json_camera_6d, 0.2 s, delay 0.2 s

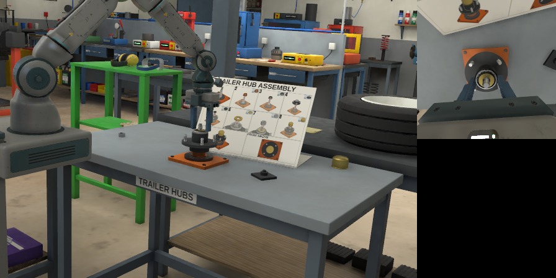R -26 -42 1728, -5 97 23, 82 17 -55, 51. Base. Camera 1290, 6 -97 -22
{"arm": {"position": [-0.026, -0.042, 1.728], "rotation": [0.571, -0.163, 0.804, 0.819, 0.173, -0.547], "gripper": 0.051}, "base": [0.000, 0.000, 0.000]}

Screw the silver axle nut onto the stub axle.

{"arm": {"position": [-0.026, -0.071, 1.724], "rotation": [0.516, -0.174, 0.839, 0.855, 0.163, -0.493], "gripper": 0.051}, "base": [0.000, 0.000, 0.000]}
